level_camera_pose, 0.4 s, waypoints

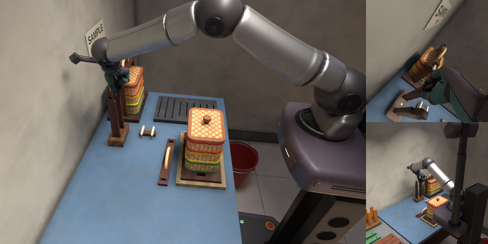R -223 505 776, 0 100 0, -3 0 100, 7, tips 15 36 125, 21 59 126, 3 58 124, -10 40 66, -22 39 60. Base. Camera 717, 4 63 77, 100 -6 0
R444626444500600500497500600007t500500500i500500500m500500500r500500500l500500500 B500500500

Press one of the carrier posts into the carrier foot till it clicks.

R449603440500600500497500600000t500516495i500493498m501493496r499500500
